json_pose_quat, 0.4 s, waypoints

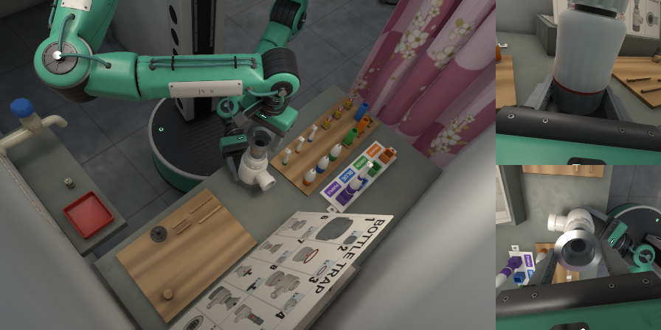R 543 -173 1010, 1 -2 -100, -91 -42 0, 65. L 538 -175 820, 97 -24 -9, -24 -97 1, 71. Base. Camera 887 -513 1696, -37 34 -86, 52 85 11
{"right": {"position": [0.543, -0.173, 1.010], "rotation": [0.005, 0.842, -0.539, 0.009], "gripper": 0.065}, "left": {"position": [0.538, -0.175, 0.820], "rotation": [0.083, 0.734, -0.087, 0.668], "gripper": 0.071}, "base": [0.000, 0.000, 0.000]}

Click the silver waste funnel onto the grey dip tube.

{"right": {"position": [0.542, -0.174, 1.004], "rotation": [0.007, 0.844, -0.537, 0.006], "gripper": 0.052}, "left": {"rotation": [0.085, 0.734, -0.086, 0.668], "gripper": 0.065}}
